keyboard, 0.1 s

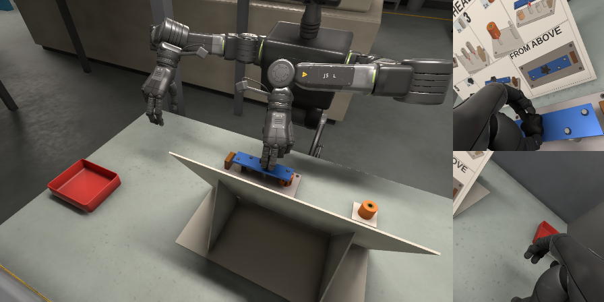R -176 433 629, 0 100 0, -44 0 -90, 62, tips 15 8 124, 24 85 126, 6 85 125, -10 40 66, -21 39 60. L 117 488 496, 0 100 0, 11 0 99, 29, tips 16 -25 124, 24 -70 125, 6 -69 124, -10 -42 56, -22 -42 51. Base. Camera 1426, 1 68 73, 100 -1 0

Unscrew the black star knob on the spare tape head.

L> q12 x15 thumb 0 -1 -1
